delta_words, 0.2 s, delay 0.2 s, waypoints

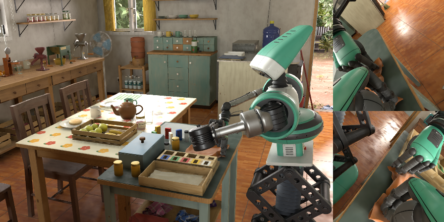R 311 778 1847, -1 100 0, -34 0 -94, 0, tips 16 49 122, 23 53 125, 5 44 122, -10 43 56, -22 42 51. L 287 767 1720, 1 100 -1, -35 0 -94, 0, tips 14 -41 123, 23 -48 125, 5 -50 125, -10 -41 61, -22 -40 55. Base. Camera 1594, -1 29 96, 100 2 0

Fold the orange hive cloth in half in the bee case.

R down 1 cw 1t503526485i497483492m499489492r500500500l500500500 L down 12 near 1 cw 1t505467484i495514492m499517490r500499498l501499499 B500499500
